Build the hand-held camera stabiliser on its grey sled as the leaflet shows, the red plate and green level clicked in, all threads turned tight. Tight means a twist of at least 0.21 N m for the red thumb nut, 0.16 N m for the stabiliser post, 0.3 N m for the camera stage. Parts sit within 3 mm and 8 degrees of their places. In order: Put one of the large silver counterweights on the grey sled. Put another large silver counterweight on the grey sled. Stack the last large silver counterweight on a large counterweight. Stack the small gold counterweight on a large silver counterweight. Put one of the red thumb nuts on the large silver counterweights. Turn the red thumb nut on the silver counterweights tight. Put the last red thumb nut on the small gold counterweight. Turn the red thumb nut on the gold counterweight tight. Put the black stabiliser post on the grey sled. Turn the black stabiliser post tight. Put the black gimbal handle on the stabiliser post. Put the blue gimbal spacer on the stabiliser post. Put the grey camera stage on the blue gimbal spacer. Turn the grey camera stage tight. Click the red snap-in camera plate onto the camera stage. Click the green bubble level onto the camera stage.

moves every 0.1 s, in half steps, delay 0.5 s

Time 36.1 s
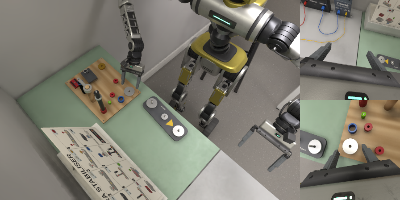C560 R473744410481585450406500535070e470666500 L589693302450572452431502573110e678674360

hold
hold
R500500500500500500476
hold
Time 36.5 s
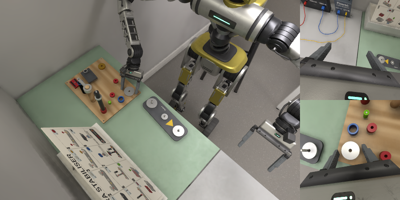C560 R471751405482585450406500535070e469670495 L589693302450572452431502573110e678674360

hold
hold
hold
hold
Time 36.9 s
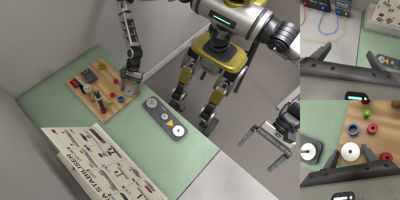C560 R471751405482585450406500535069e469670495 L589693302450572452431502573110e678674360

R504474498
R511450493
R530444476499492502500
R554454457499484502500
R577466438498480499500e490512441
R594478429500478500500e490522421
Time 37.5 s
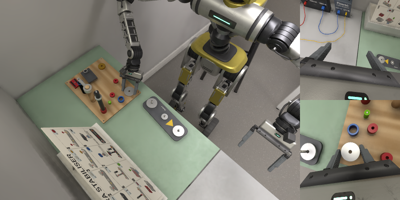C560 R472750405482585450406500535057e469669495 L589693302450572452431502573110e678674360

R598484425500476500500e496528410
R597486427498476499500e504528408
R595488427498478499500e510524406
R596488428500476500500e515520402
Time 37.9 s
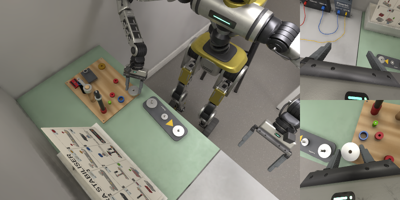C560 R482740396486584448403500526057e468669489 L589693302450572452431502573110e678674360

R597488427500476500500e524518398
R596492428500478500500e532516401
R589500433498478499500e535514411
R576508444498480499500
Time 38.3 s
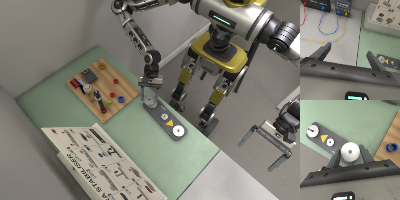C560 R503737380495584446400500508057e468675469 L589693302450572451431502573110e678674360

R552516461500488500500
R529518477
R513516489
R506512494
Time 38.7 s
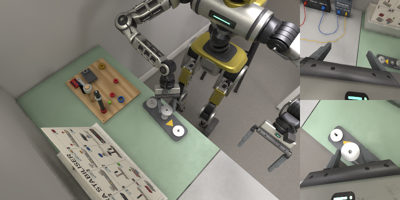C560 R524736365505584447400500491057e474679448 L589693302450572452431502573110e678674360

hold
R500502500
R500500500
hold
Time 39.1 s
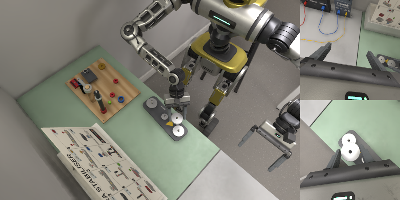C560 R532739359507585447401500486057e479682440 L589693302450572452431502573110e678674360

hold
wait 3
R503500486
R505502471
R506502466
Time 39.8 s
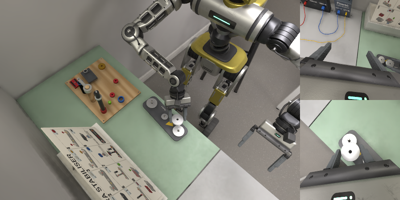C560 R532741358508584447401500486057e480682440 L589693302450572452431502573110e678674360

R505502468
R504500472
R502500476
R502500485
R502500492
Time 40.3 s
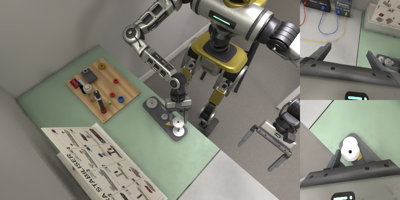C560 R533741353508585447401500486057e482682436 L589693302450572452431501573110e678674360

R502500497
R501500498
R500510500
R500518500
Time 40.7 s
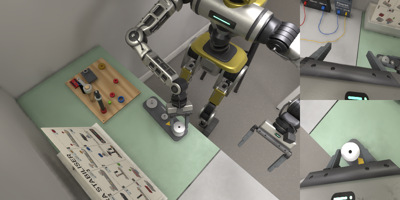C560 R534742348508585447401500486057e485683433 L589693302450572452431502573110e678674360

R499522502
R500520500
R500512500
hold
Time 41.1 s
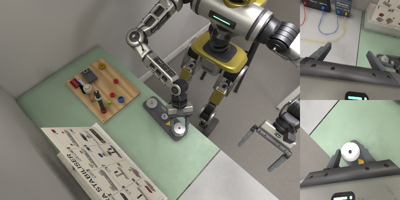C560 R534742348508584447401500486057e485683432 L589693302450572452431502573110e678674360

hold
R500506500
R500510500
R500508500
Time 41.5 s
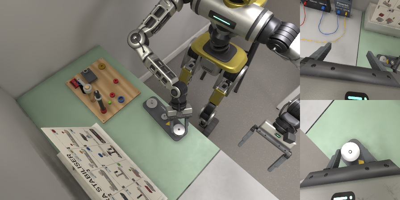C560 R534747348507584447401500486057e487685433 L589693302450572452431502573110e678674360

hold
hold
hold
R500500500500500500513
hold
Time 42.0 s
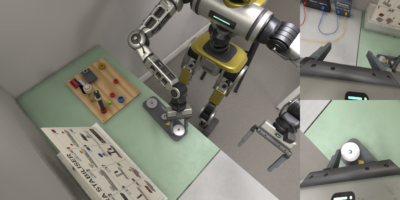C560 R534748348507584447401500486057e487686433 L589693302450572452431502573110e678674360

hold
hold
hold
hold
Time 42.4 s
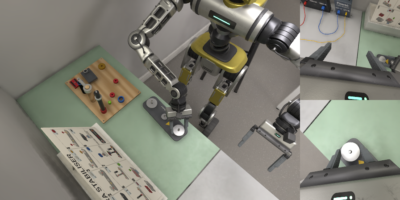C560 R534748347508584447401500486070e487686433 L589693302450572452431502573110e678674360

R500474500e490482497
R497452505500502500486e484474500
R478454522500516500500e477482517
R453470542500532500500e469494538
R422482571500544500500e459502567
R401492596500550500500e453504590
R398496601500552500500e459502596
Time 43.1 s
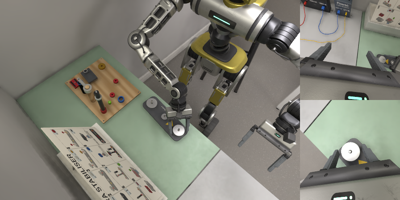C560 R534744347508584447401500486069e485683433 L589693302450572452431502573110e678674360

R403500597501554498500e469500590
R405500593503554499500e475496587
R404500595502554501500e479492585
R404500595502554501500e483486585
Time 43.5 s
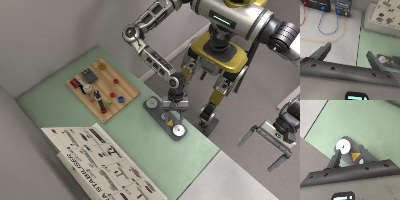C560 R521738360494584447401500511056e477682446 L589693302450572452431501573110e678674360

R407500594500552500500e489482584
R409500595500552500500e493476581
R408500597502554501500e495474578
R408500597503554499500e498470572
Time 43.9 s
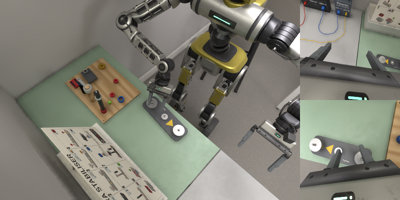C560 R500738380474585453413501549056e471681466 L589693302450572452431501573110e678674360

R410500596501552498500e501466570
R410498596500552500500e506464566
R409498598502552501500e508464558
R408500600502552501500
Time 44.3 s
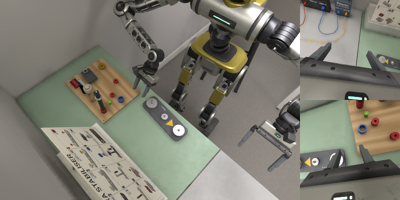C560 R480738401458585467439501579056e469677484 L589693302450572452431501573110e678674360

R411502599500552500500
R416508590501552498500
R425514575501546498500
R446522550500528500500
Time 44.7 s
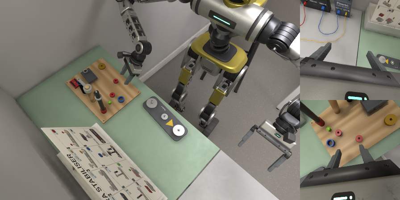C560 R460737422449585486474501597056e470669498 L589693302450572452431502573110e678674360

R466522527
R481518512
R491512504
R496508500
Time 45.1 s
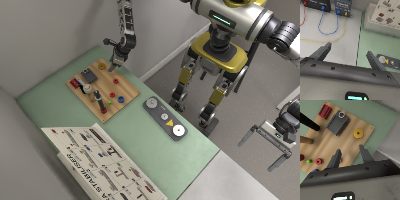C560 R441739443449585506513500599056e472664506 L589693302450572452431501573110e679674360

hold
hold
hold
R487518502
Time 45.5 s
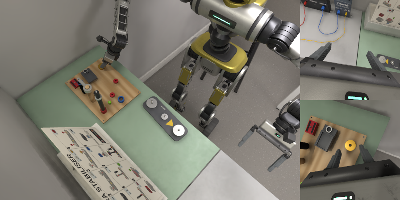C560 R435743449449585510521500598056e472664507 L589693302450572452431501573110e678674360

R477536503
R476538505
R482528503
R492514502
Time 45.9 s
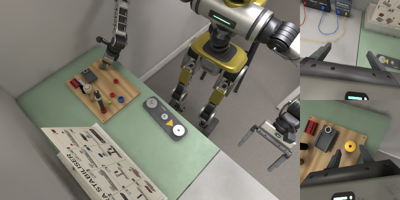C560 R434743448449585510521500598056e472664506 L589693302450572452431502573110e678674360

R497504501
hold
hold
R500500500502500501474
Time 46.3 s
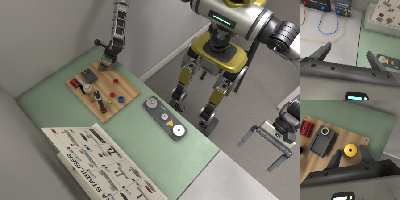C560 R430751449449585510521500598056e472667504 L589693302450572452431502573110e678674360

hold
hold
hold
hold
hold
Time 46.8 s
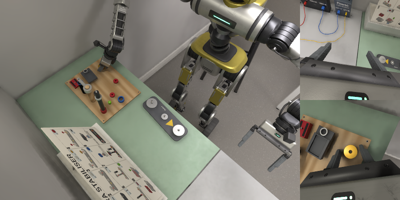C560 R429751449449585511521500598050e472668504 L589693302450572452431502573110e678674360

R505472496
R516446488500496500500
R539442469500472500500
R565456447500444500500
R589470429500428500500
R607482418500422500500
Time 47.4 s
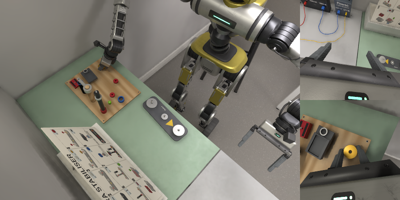C560 R430749449449585511520500598040e472667504 L589693302450572452431502573110e678674360

R612488414500422500500e494502490
R612490414499422497500
R612490417499422497500
R613490420500420500500
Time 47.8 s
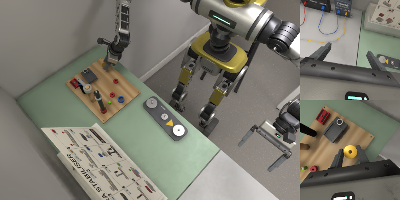C560 R443739439448585492485500599040e473663508 L589693302450572452431502573110e678674360

R616490419500420500500
R617492420498422499500
R611500427498424499500e486520439
R596508437500430500500
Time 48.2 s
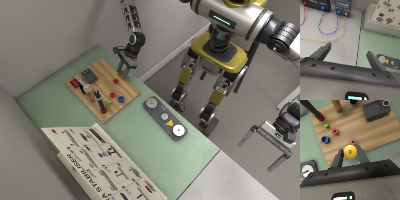C560 R467737420462585465433500574040e472665505 L589693302450572452431502573110e678674360

R565516454500456500500
R538520474
R519518488
R508512493
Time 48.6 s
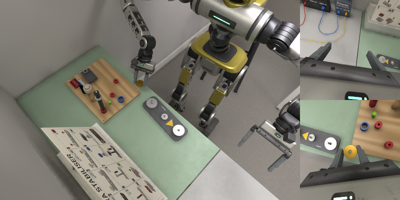C560 R492736403488585449403500524040e469670494 L589693302450572452431502573110e678674360

R501508498
R500504500
hold
hold
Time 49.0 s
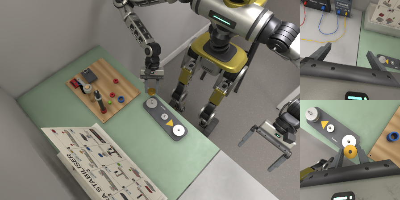C560 R502739396498585448400500504040e469675486 L589693302450572452431502573110e678674360

hold
hold
hold
hold
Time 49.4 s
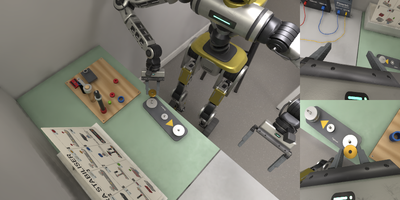C560 R502740396498585448400500505040e469676485 L589693302450572452431502573110e678674360

R498502480
R497504461
R498504460
R499504469
R499502481
R498500487
hold
R499500497
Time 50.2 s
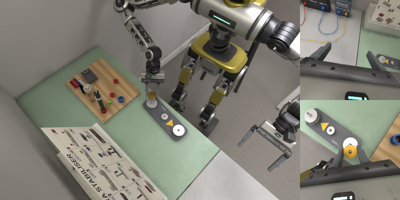C560 R502741390498585448400500505040e469678480 L589693302450572452431502573110e678674360

R501510498
R502520501
R502522501
R500522500
